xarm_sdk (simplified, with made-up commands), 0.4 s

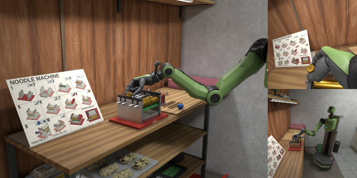R 749 -206 159, 62 46 -64, 60 -80 0, 22, tips 15 21 124, 15 73 126, 6 43 74, -10 40 66. Base. Camera 912 1072 469, -14 -97 -22, -99 14 0
arm.set_servo_cartesian([748.6, -205.6, 159.1, 179.9, -50.2, 36.9])
arm.set_gripper_position(192)
arm.move_thumb(15.1, 21.5, 124.1)
arm.move_index(14.6, 73.0, 125.6)
arm.move_middle(6.4, 43.3, 74.1)
arm.move_ring(-9.8, 40.4, 65.8)
base.move(0.0, 0.0, 0.0)

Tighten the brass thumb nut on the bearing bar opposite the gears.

arm.set_servo_cartesian([750.8, -204.9, 159.2, 179.6, -32.4, 46.6])
arm.move_thumb(15.3, 21.6, 124.1)
arm.move_index(14.5, 72.5, 125.6)
arm.move_middle(6.3, 43.4, 74.4)
arm.move_ring(-9.8, 40.4, 65.9)
base.move(-0.1, 0.0, 0.0)
